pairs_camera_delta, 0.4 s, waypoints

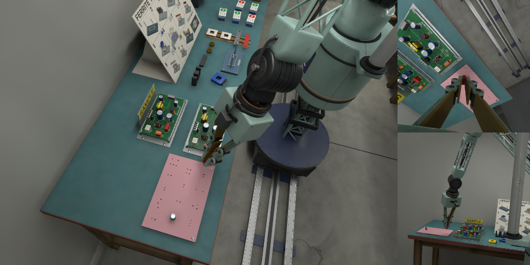R 34 76 771, -36 60 71, 43 78 -45, 10. Base. Camera 772, 7 -55 -84

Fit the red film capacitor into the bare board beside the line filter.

position x=+15 y=-49 z=+36 rotation rx=-0.1 ry=-15.3 rz=-23.9 grip=-10 | base forward=+0 left=+0 turn_left=+0.0
